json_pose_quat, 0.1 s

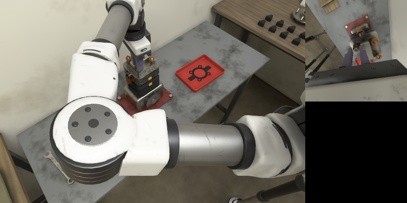R 706 46 976, 1 0 -100, 99 -17 1, 21. Base. Camera 305 287 1458, 45 -32 -84, -63 -77 -4
{"arm": {"position": [0.706, 0.046, 0.976], "rotation": [0.005, 0.765, 0.644, 0.005], "gripper": 0.021}, "base": [0.000, 0.000, 0.000]}

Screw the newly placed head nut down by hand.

{"arm": {"rotation": [0.007, 0.658, 0.753, 0.003], "gripper": 0.000}}
